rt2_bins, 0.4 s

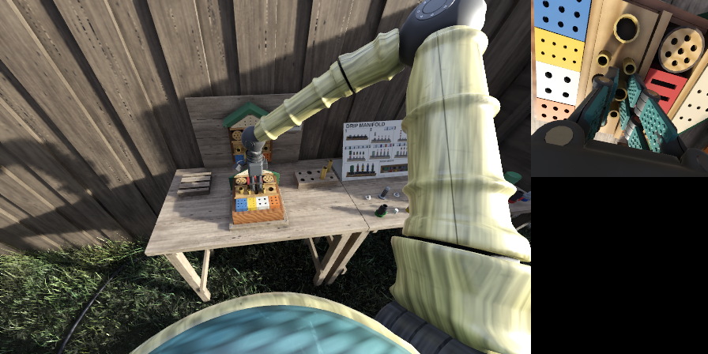R 680 -130 118, 1 0 -100, 99 -15 1, 14. Base. Camera 131 -23 668, 72 -20 -67, -27 -96 0

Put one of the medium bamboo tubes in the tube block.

0 128 128 127 128 128 128 200 128 128 128
